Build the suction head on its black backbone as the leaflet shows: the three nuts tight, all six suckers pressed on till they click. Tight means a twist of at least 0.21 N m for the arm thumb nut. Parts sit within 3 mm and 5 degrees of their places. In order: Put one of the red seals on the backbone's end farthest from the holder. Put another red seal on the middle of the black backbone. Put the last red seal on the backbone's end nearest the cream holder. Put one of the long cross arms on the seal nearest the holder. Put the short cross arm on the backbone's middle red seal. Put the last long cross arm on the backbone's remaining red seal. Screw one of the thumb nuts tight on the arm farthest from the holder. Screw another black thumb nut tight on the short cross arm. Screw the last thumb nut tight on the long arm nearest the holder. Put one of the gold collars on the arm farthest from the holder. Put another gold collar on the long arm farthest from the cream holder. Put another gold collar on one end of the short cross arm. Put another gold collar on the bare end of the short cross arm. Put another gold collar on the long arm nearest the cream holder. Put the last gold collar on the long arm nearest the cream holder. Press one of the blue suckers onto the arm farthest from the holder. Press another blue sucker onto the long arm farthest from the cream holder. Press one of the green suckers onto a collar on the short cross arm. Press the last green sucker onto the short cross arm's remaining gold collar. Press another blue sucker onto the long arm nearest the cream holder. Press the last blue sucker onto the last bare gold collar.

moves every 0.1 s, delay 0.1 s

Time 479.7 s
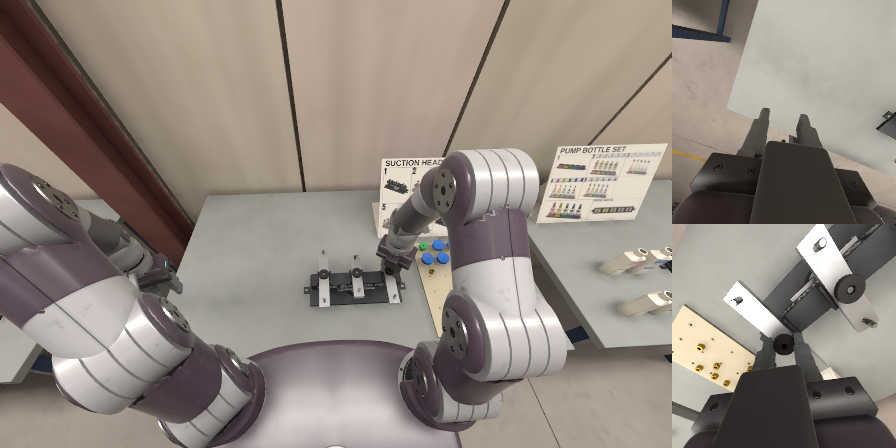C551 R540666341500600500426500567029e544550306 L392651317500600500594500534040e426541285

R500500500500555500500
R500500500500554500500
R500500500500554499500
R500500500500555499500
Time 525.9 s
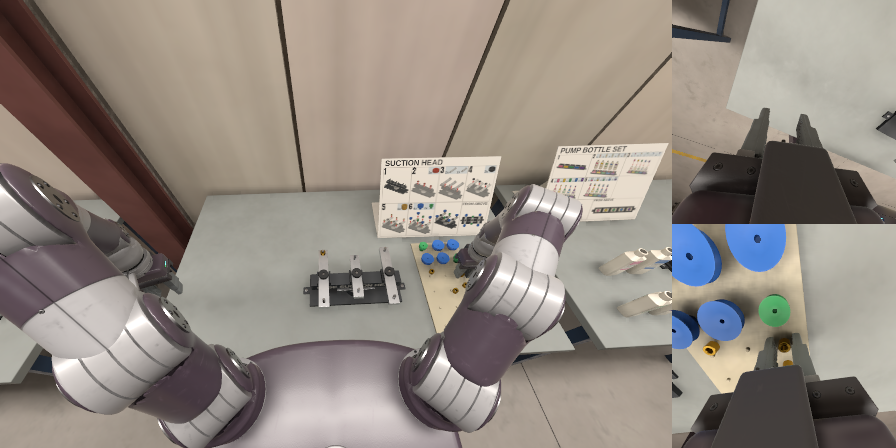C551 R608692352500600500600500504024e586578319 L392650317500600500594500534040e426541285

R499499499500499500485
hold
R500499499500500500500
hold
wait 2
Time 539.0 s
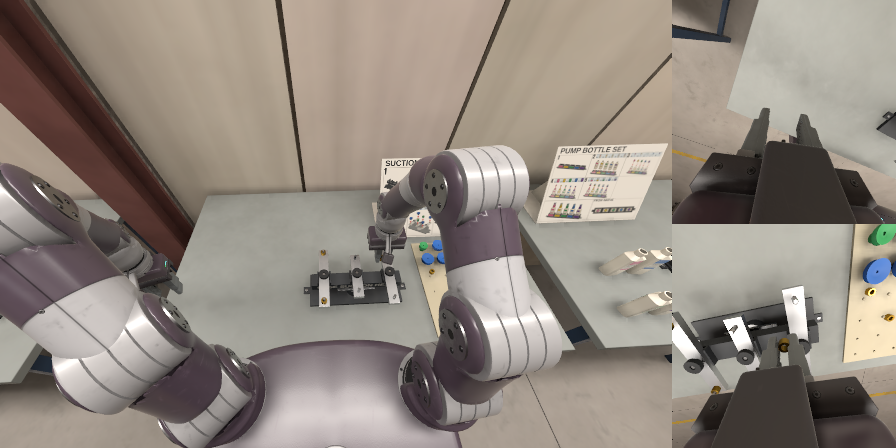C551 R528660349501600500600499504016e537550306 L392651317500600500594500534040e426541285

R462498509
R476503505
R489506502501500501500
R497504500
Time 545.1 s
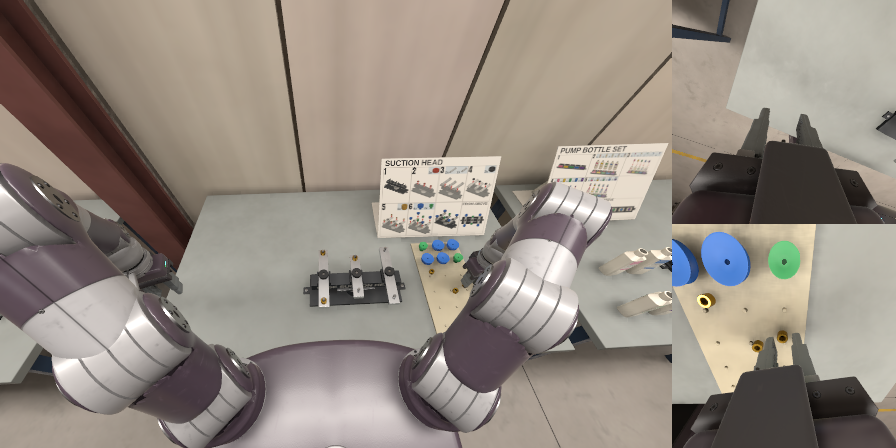C551 R609687342500600500597500523024e586571312 L392651317500600500594500534040e426541285

hold
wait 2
R499499500
hold
hold
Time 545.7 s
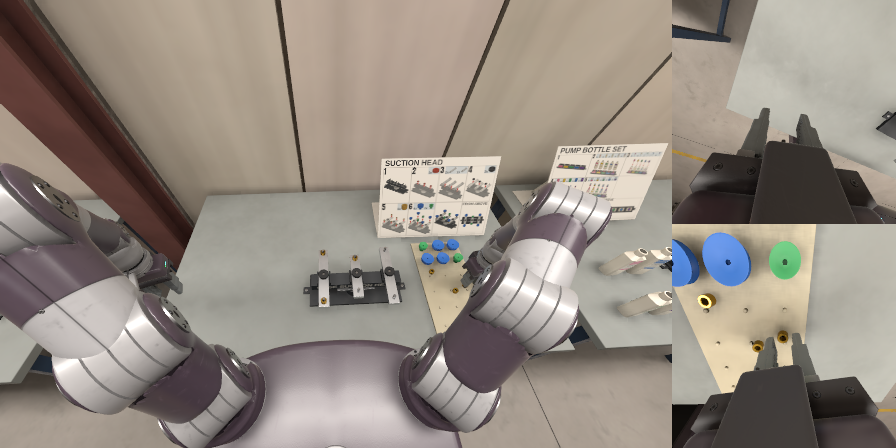C551 R609686342500600500597500523024e586571312 L392651317500600500594500534040e426541285

hold
R499505498
R498511498
R498513499
R499511499
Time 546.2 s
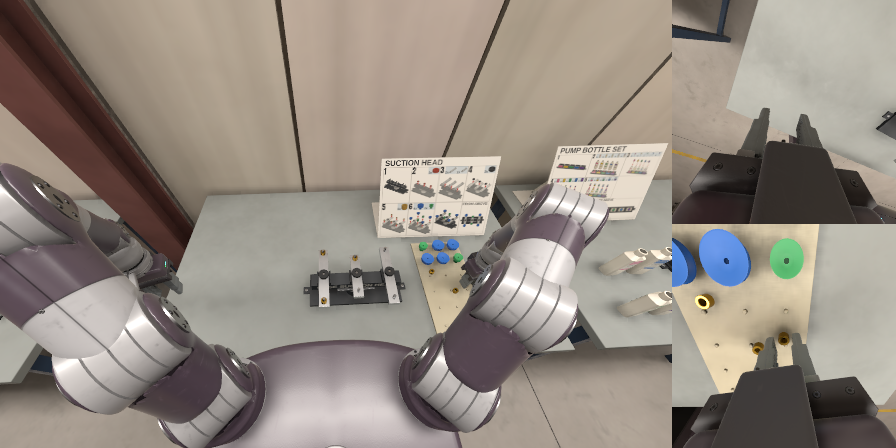C551 R608690342500600500597500523024e587574314 L392650317500600500594500534040e426541285

R500506499
hold
hold
R500499499500500500485
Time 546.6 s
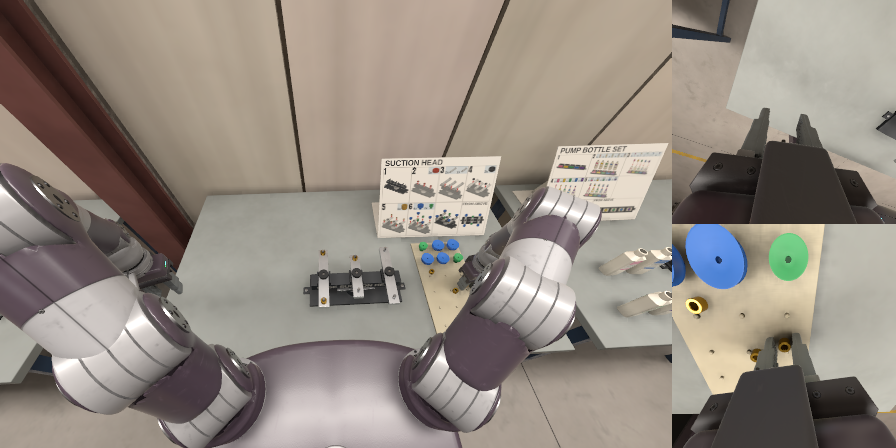C551 R608692342500600500597500523024e587575314 L392651317500600500594500534040e426541285

hold
hold
hold
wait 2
R500493499
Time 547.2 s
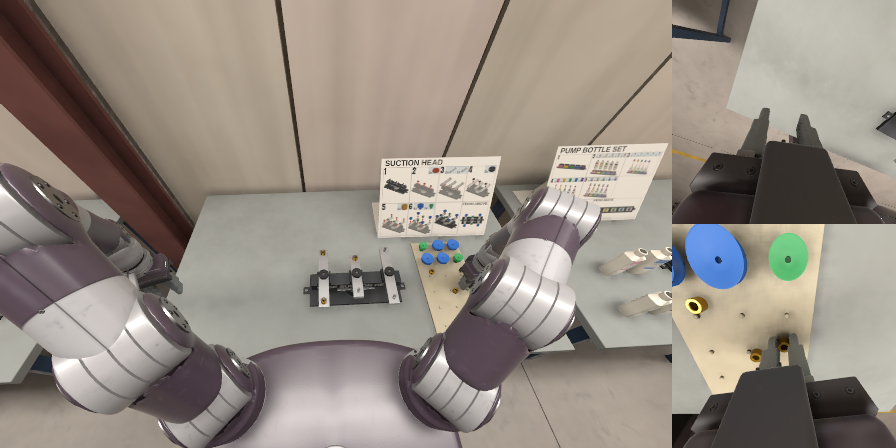C551 R608692342500600500597500523016e587575314 L392651317500600500594500534040e426541285

R498486498
R489478497
R477474495
R464475493
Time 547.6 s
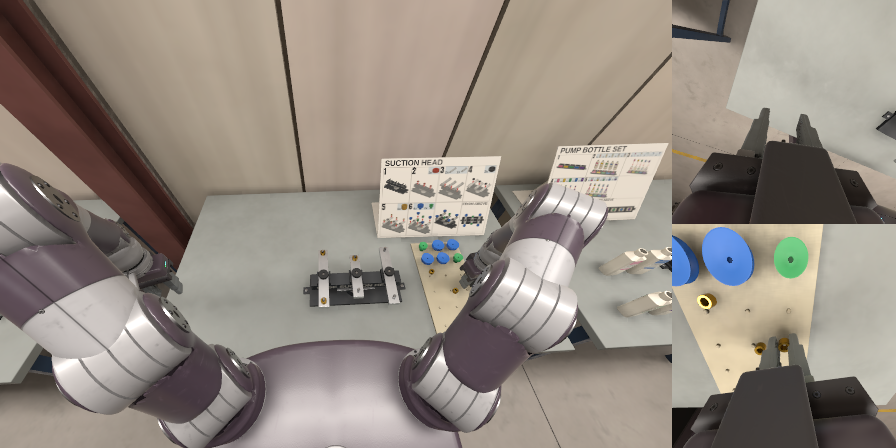C551 R605686341500600500597500523016e582567311 L392650317500600500594501534040e425541285

R454478492
R450479491
R450479490
R449480490
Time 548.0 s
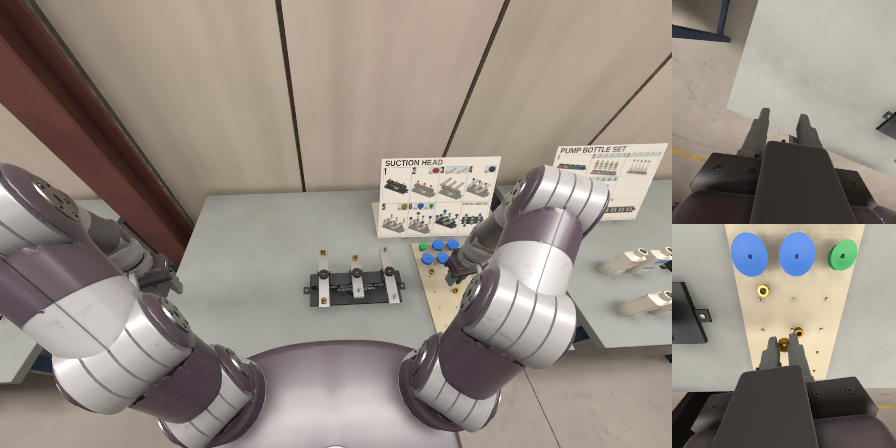C551 R584675337501600500597499523016e569557307 L392651317500600500594500534040e426541285

R449480490
R450479491
R450480491
R449482490
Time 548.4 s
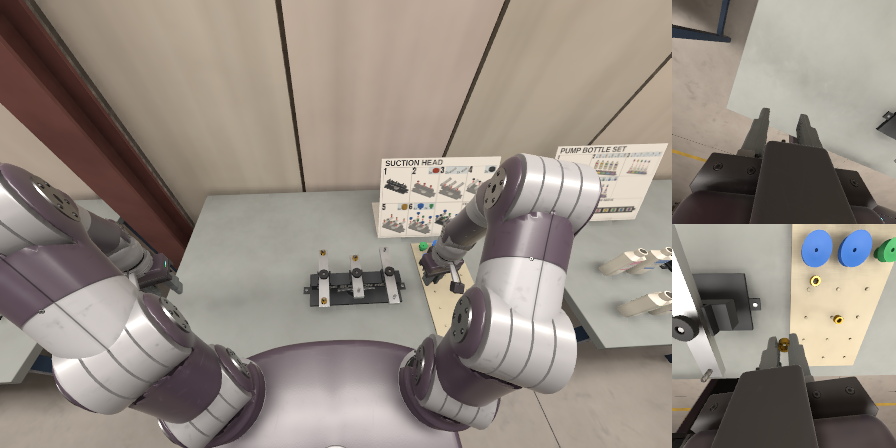C551 R565667334501600500597499523016e555548301 L392651317500600500594500534040e426541285

R449484490
R449487490
R448490490
R447492490
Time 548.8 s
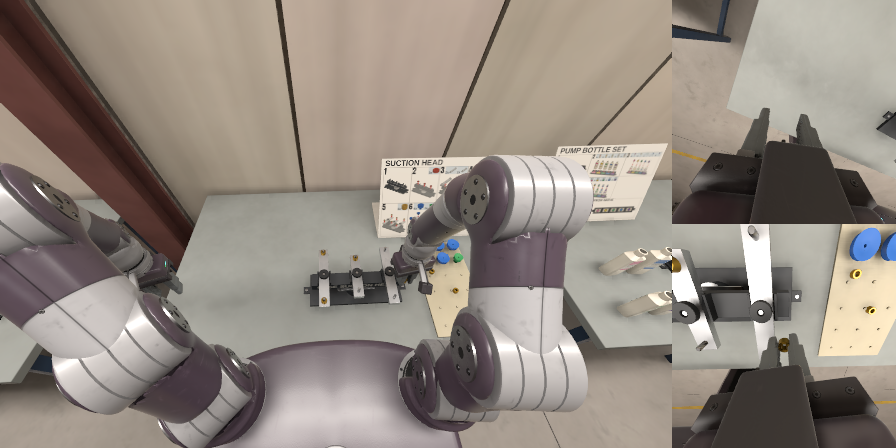C551 R543661330501600500597499523016e544544294 L392651317500600500594500534040e426541285

R447493491
R450494491
R457496492
R472502494
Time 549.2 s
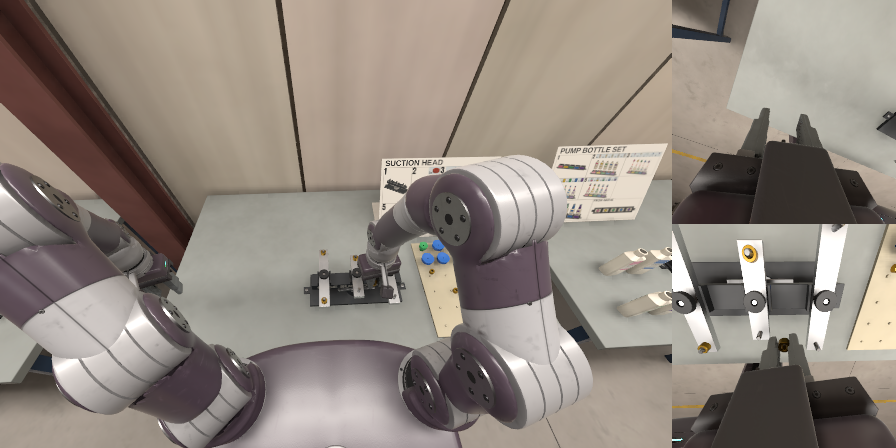C551 R521659326501600500597499523016e535543291 L392651317500600500594500534040e426541285

R487507497
hold
hold
hold
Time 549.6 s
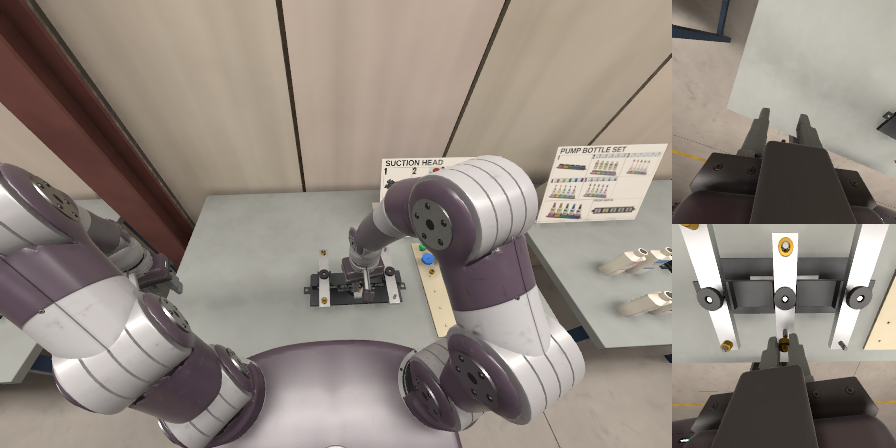C551 R516660325499600500597501523016e533544292 L392651317500600500594500534040e426541285

hold
hold
hold
R501501499
R501503499
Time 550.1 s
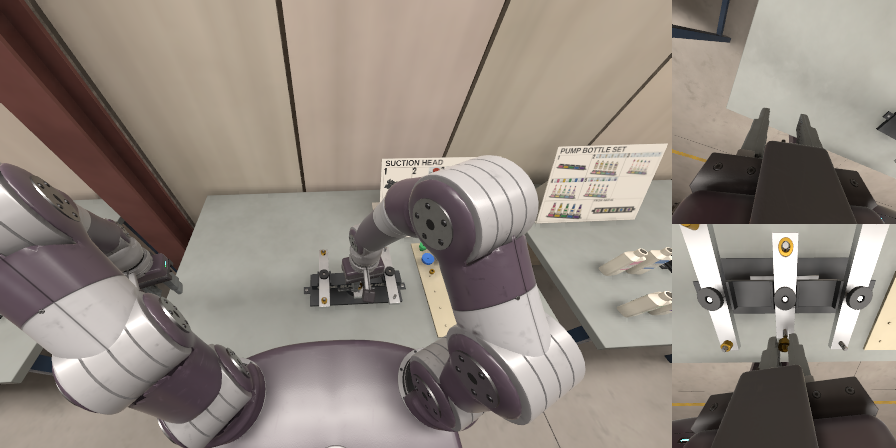C551 R516661325499600500597501523016e533544293 L392651317500600500594500534040e426541285

R501504500
R502504500
R502504500
R501504500
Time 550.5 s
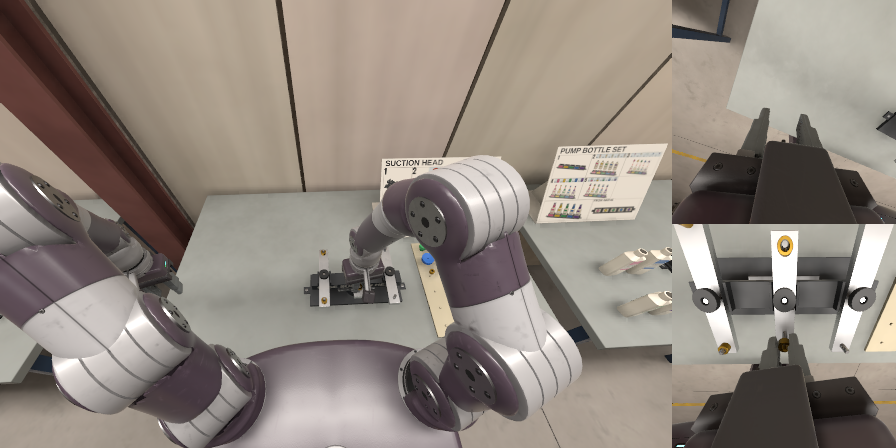C551 R516663325500600500597501523016e532546294 L392651317500600500594500534040e426541285

R501504500
R501504499
R501505499
R501505499
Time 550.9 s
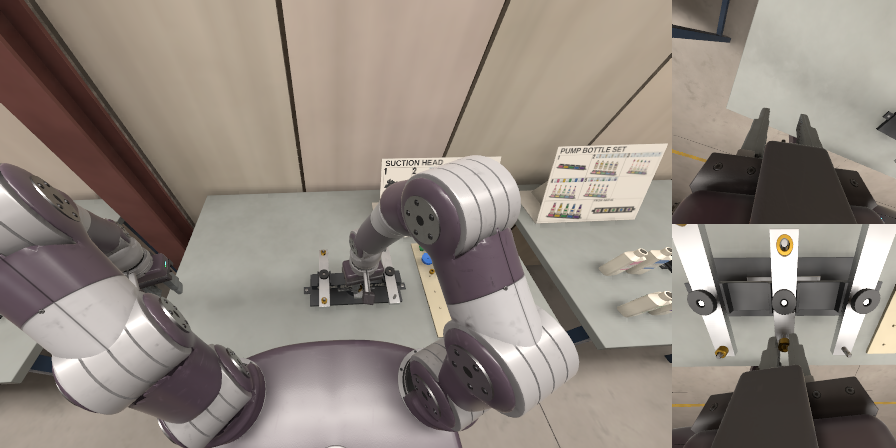C551 R516665326500600500597500523016e532547296 L392651317500600500594500534040e426541285

R501504499
R501504499
R501505499
R501505499
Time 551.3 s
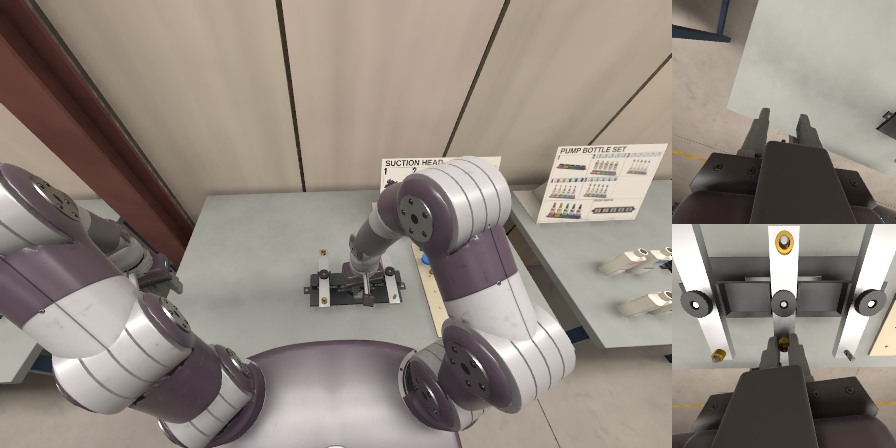C551 R516667326500600500597500523016e531548297 L392651317500600500594500534040e426541285

R501504499
R501504499
R501503499
hold
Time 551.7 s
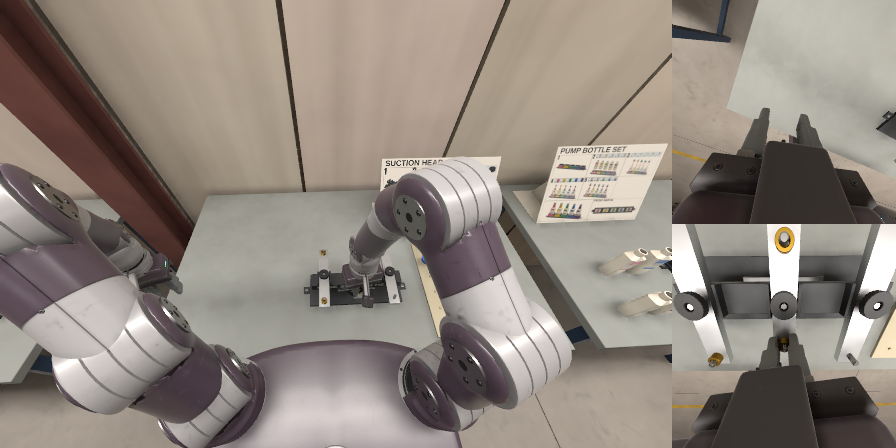C551 R516669326499600500597501523016e530549299 L392651317500600500594500534040e426541285

hold
R501499499
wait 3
R501500499500500500515
R501500499500500500508
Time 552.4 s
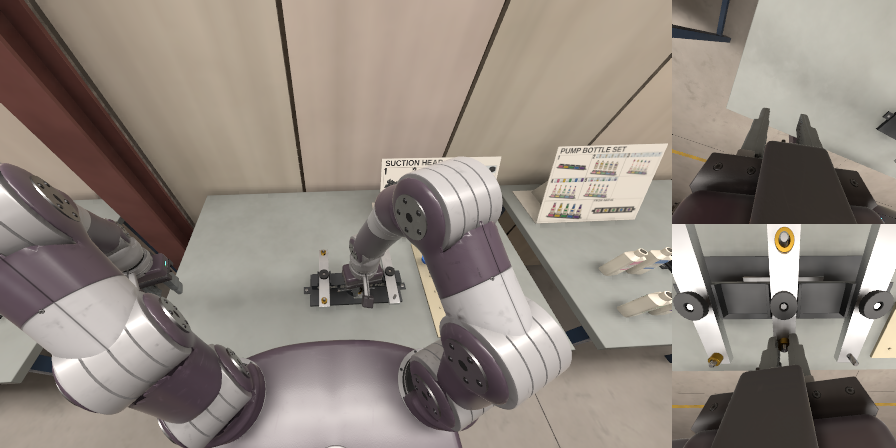C551 R516669325500600500597500523028e530549299 L392651317500600500594500534040e426541285

hold
hold
R501497500
R501492500
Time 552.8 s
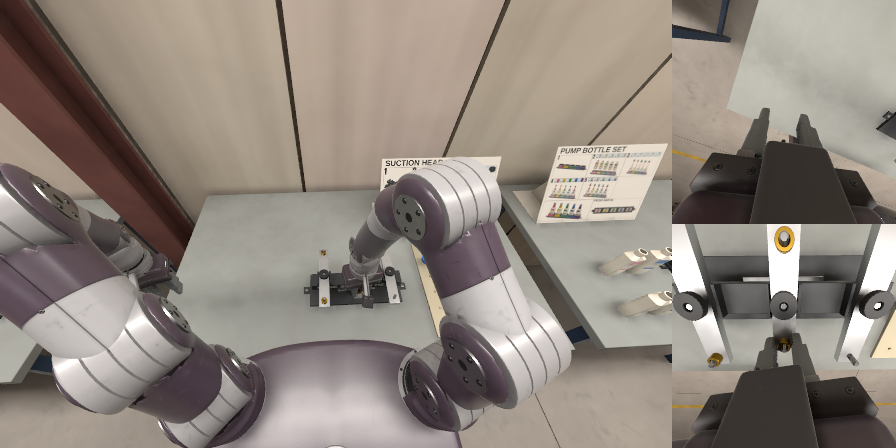C551 R516669326500600500597500523024e530549298 L392651317500600500594500534040e426541285

R502486500
R506478501
R515477505500501500500
R531488511500502500500
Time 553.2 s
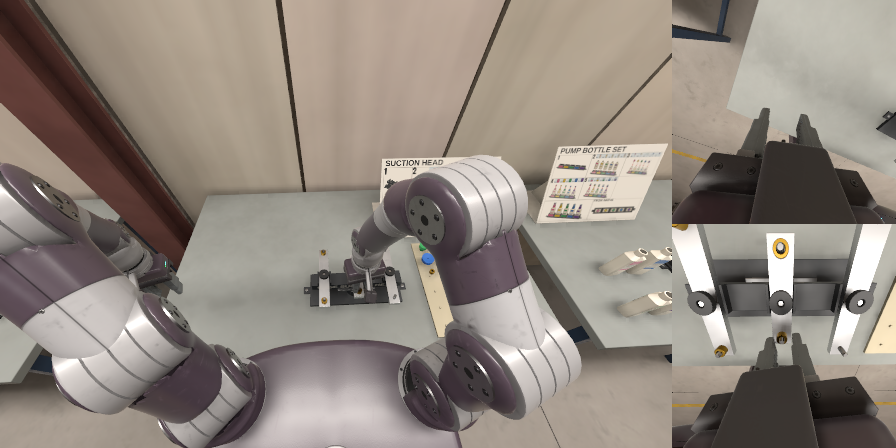C551 R521660328499600500598501522024e535544294 L392651317500600500594500534040e426541285

R543499517500503499500
R548504520500504499500
R549505520500504499500
R549506519501504499500
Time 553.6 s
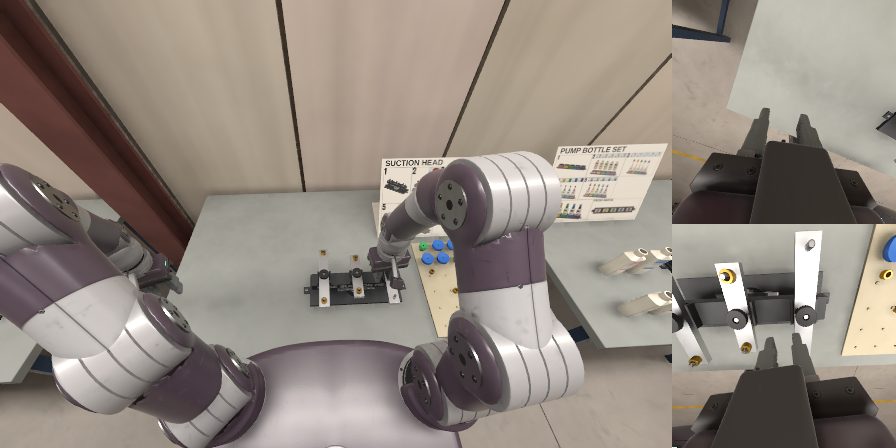C551 R540662336499600500599501517024e543546298 L392651317500600500594500534040e426541285

R548508518501504499500
R548511518500504498500
R547514519500504498500
R545519518501503499500
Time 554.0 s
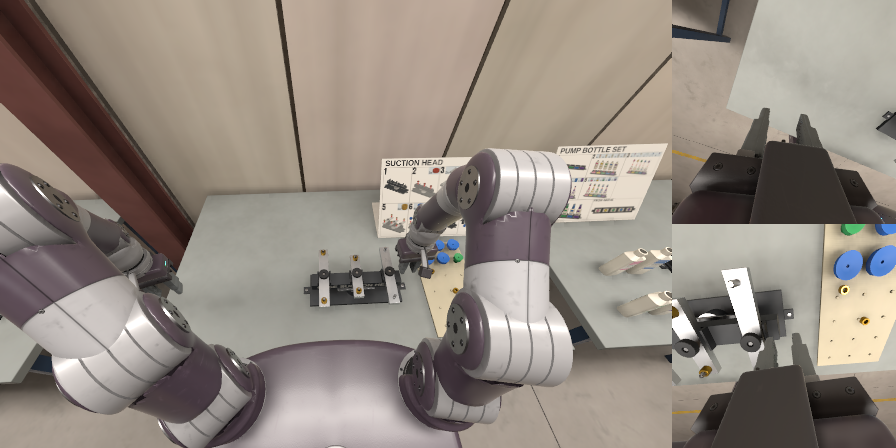C551 R558666344499600500599501512024e553551306 L392651317500600500594500534040e426541285

R544522517501503499500
R544523517500504499500
R542522517501503499500
R537522514501503499500
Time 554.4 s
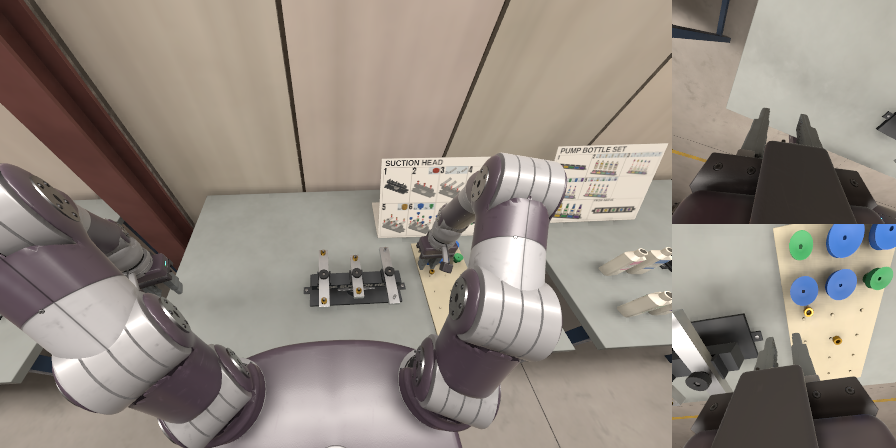C551 R578677352499600500600501507024e564560315 L392651317500600500594500534040e426541285

R529521510
R516517505
R506512501
hold
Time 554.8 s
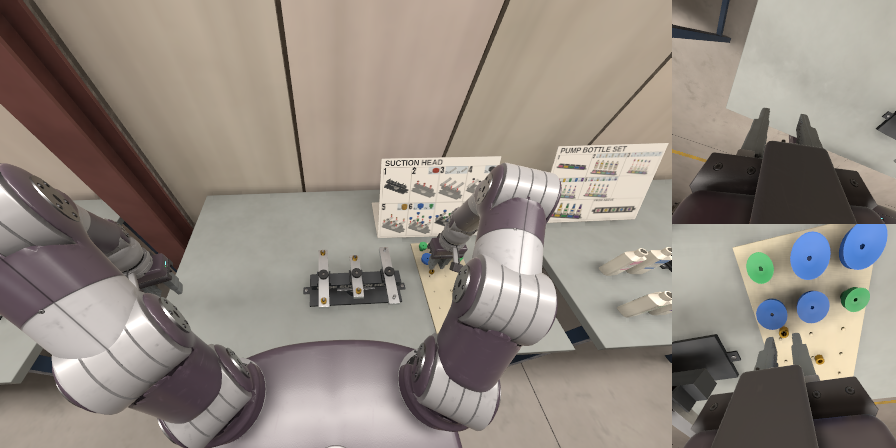C551 R583683355499600500600501505024e570567319 L392651317500600500594500534040e426541285

R500501499
hold
hold
R500503499
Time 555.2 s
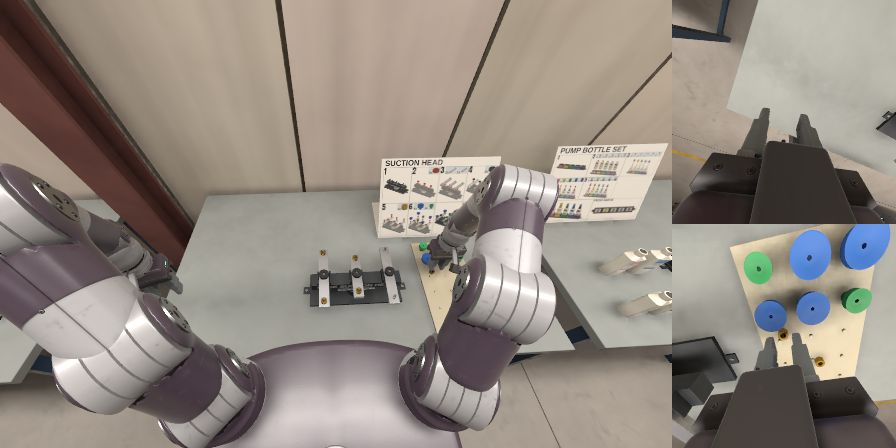C551 R584683355500600500600500505024e570568320 L392651317500600500594500534040e426541285

R499508498
R499513498
R499515498
R500513499
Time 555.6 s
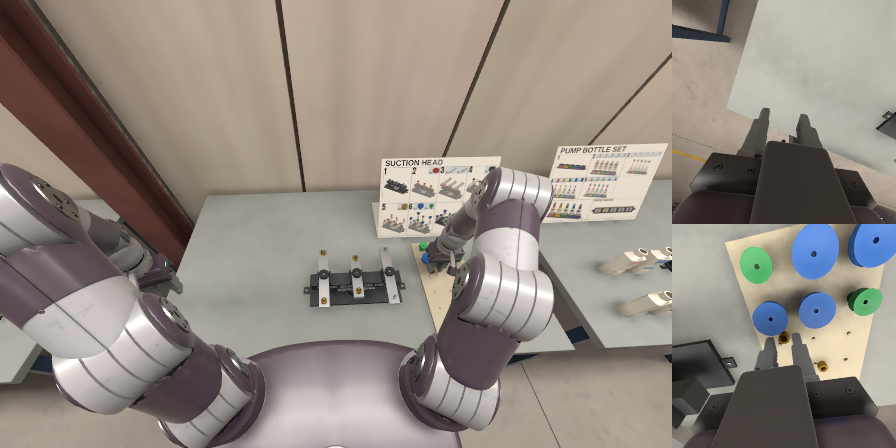C551 R583689354500600500600500505024e571571322 L392651317500600500594500534040e426541285

R500509499
R500504499
hold
hold
